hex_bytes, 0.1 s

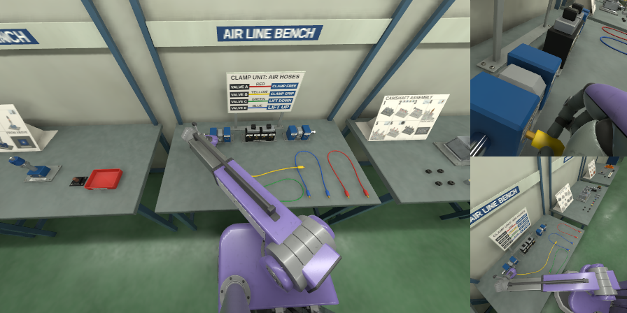R -142 815 672, -2 93 37, 100 0 4, 0, tips 18 36 106, 19 58 103, 7 33 70, -8 29 64, -17 31 56. Base. Camera 855, 0 82 57, 100 0 0

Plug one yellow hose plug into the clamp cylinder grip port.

82E7F580C800800800FF3800800800800800800800800800800800800800800800800800800
